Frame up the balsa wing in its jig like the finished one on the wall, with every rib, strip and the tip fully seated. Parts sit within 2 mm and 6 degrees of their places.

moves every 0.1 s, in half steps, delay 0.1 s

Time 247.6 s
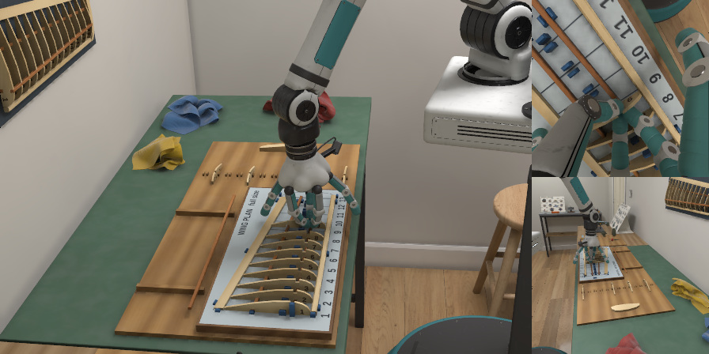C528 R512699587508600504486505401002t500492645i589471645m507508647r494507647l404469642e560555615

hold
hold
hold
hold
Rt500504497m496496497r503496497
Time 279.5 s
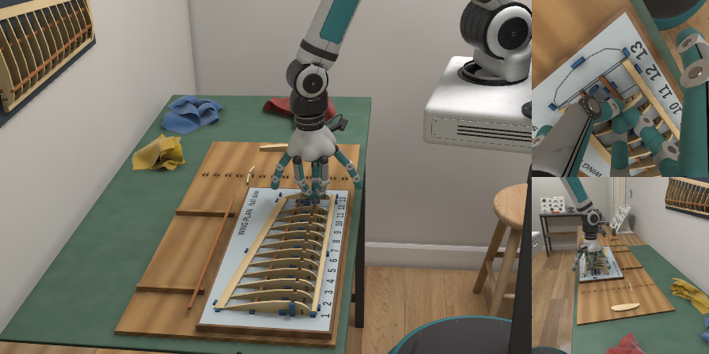C528 R515696612504600499485500401002t500492646i589471645m506507647r494507647l410471645e565547629

hold
Rt500507496m492493494
R502500502500498500500
R502506502504496502500
R502510502504496502500m494494495
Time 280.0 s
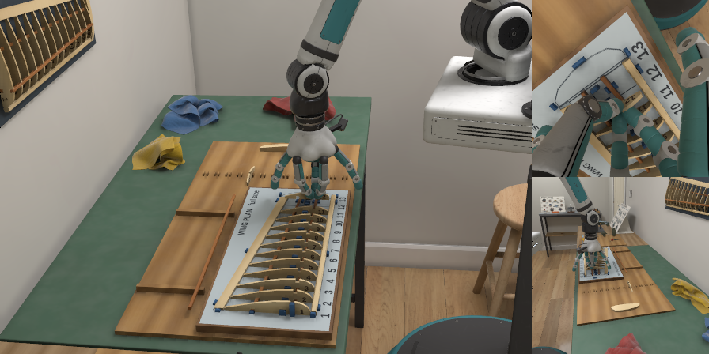C528 R516696612503600500486500401002t500492646i589471645m506507647r494506647l410471645e565547629

R502512500
R502512500
R502510502
R502506502
hold
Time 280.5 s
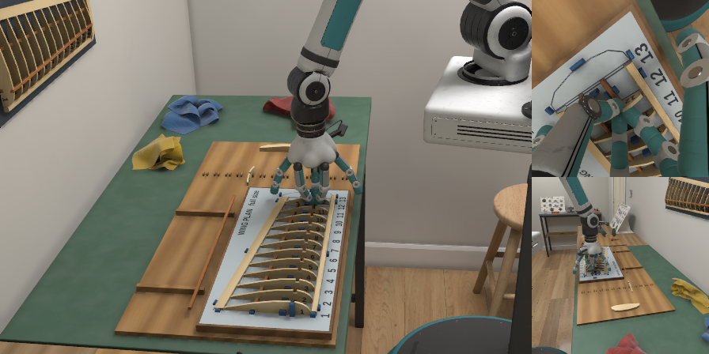C528 R516700612503600502487502401002t500492646i589471645m506507647r494506647l410471645e563549628

hold
hold
Rt500504498m497497497r503496497
Rt500499500m500499500r500499500
Rm500501500r500501500
Rm500501500r499501500
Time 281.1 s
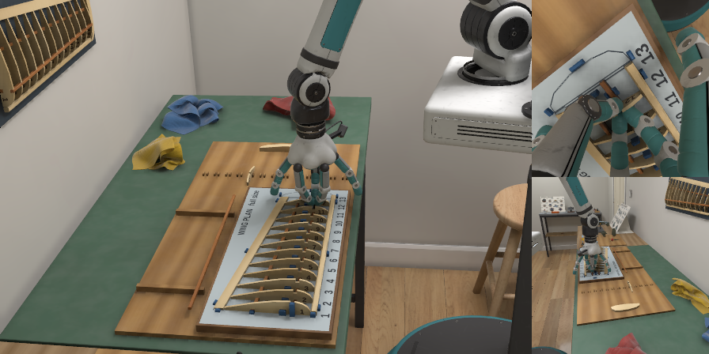C528 R516700612503600502487502401004t500490647i589471645m507508647r494507647l410471645e563549628

Rt500500499
Rt500499500m500501500r499501500
Rt500496500m502503500r497503500
Rt500496500r497504500
Rt500498500r497504500
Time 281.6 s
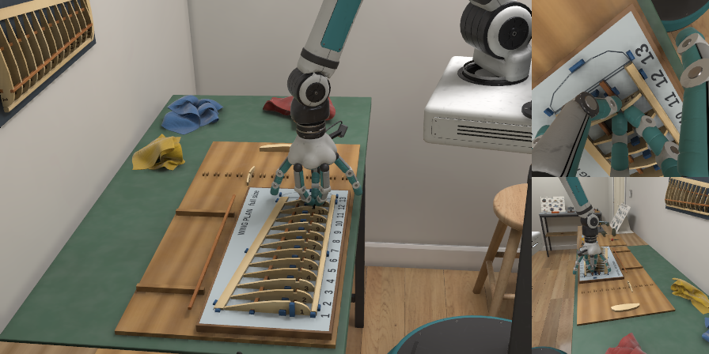C528 R516700612503600502487502401009t500487646i589471645m509510647r492509646l410471645e563549628

hold
R502494500i502499499r498502501l498499499
R502484502i512496493m499500499r500501500l488496493
R504476502i515495491r501500500l487496492
R504468502i515495491l487496492
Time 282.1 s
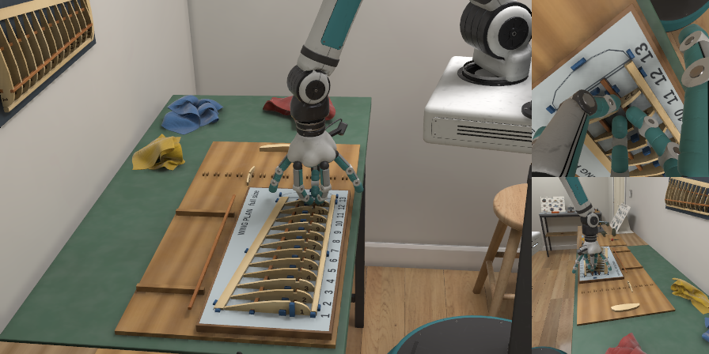C528 R516697612503600502487502401012t500487647i598468641m509511647r491512647l402468641e565548628

R502472500i512496491r501499500l488496491
Ri509497492l490496492
R502496500t500499500i507498494l492497493
hold
R502498502
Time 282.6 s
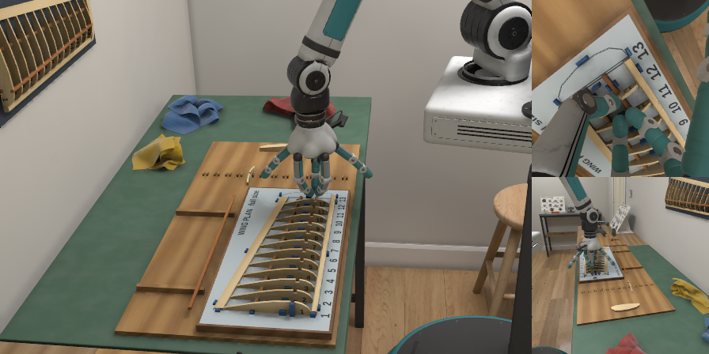C528 R516694612503600502487502401012t500486647i612464630m508511646r491511647l389464630e567546629

R502492506t500497500m502503500r498503500
R501480512t500493500m504506500r496506500
R498472534498500500500t500490500m506508500r494508500
R495474564496500502500t500489500m507510501r493509500
R494484590494500502500r495507500
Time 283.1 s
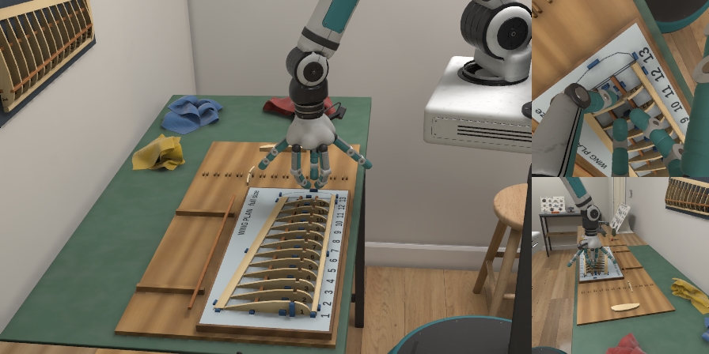C528 R515689619502600500487500401030t500476647i613464629m513518646r487518647l388463630e571543634

R491492603494500502500
R489496607496502500500m501502500
R489498609496502502500
R491498609496500502500
R491498609496500502500
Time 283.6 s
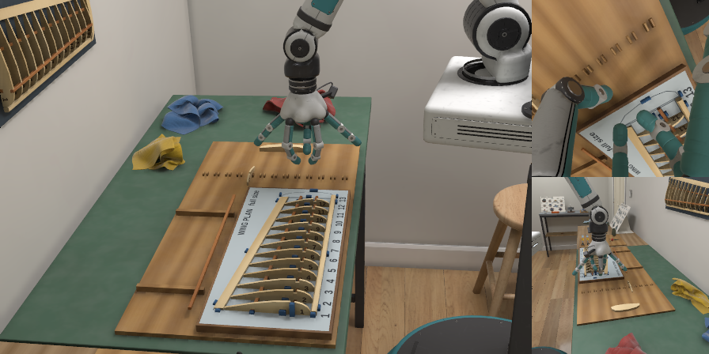C528 R512688645501600495487495401039t500472647i613464629m516522647r484522647l388463630e571543644

R489498609496502502500
R489498609494502502500
R491500609494500502500
R491500609496500502500
R489508605496502502500
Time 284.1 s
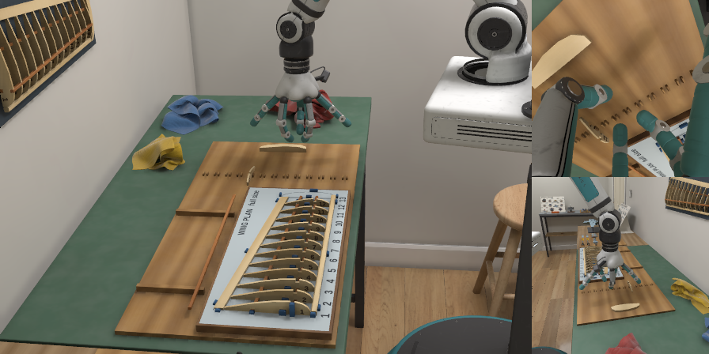C528 R509689673499599489486489402040t500472647i613464629m516522647r483522647l388463630e568545658

R491522599496502502500
R495538572
R500546534
R500538506500500500500
R502518498
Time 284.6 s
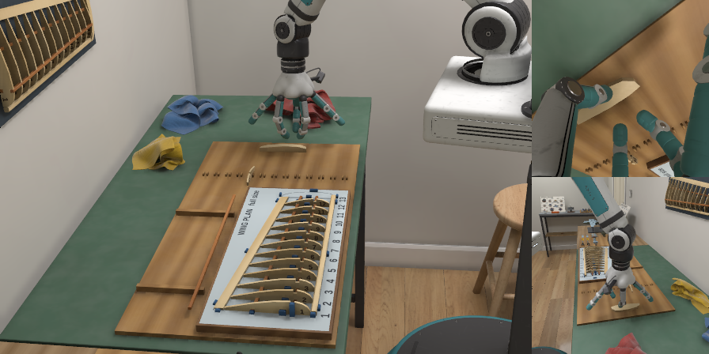C528 R507698691498599486486486402040t500472647i613464629m516522647r483522647l388463630e561554672

hold
hold
hold
hold
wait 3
R500514500
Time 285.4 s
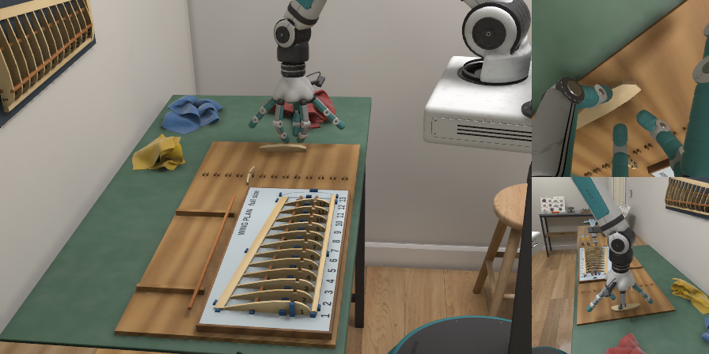C528 R507698691498599486486486402040t500472647i613464629m516522647r483522647l388463630e561554672

R500528500
R502530502
R502520502
hold
R502502500
